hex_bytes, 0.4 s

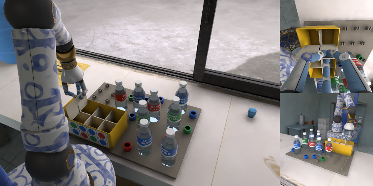R -278 588 714, 3 100 -1, 83 -2 56, 0, tips 0 -7 146, 6 3 146, -9 5 146. Base. Camera 748, -2 63 78, 100 3 0

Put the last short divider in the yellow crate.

8057EEA4F8067F9800FFF800800800800800800800800800800800800
